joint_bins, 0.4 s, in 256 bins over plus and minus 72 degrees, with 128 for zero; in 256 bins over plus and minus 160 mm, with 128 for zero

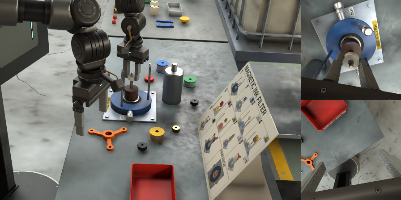R joints 132 24 -129 89 -71 38 148, 564 -266 283, 0 0 -100, 0 -100 0, 110. L joints 117 33 -118 123 -68 12 79, 452 235 137, 0 0 -100, -99 13 0, 32. Torso joints 660. Base. Camera 1045 -1108 947, -30 79 -53, 92 39 5

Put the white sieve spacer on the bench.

128 128 128 128 128 128 128 255 151 132 129 127 122 151 122 0 129 128 128 128
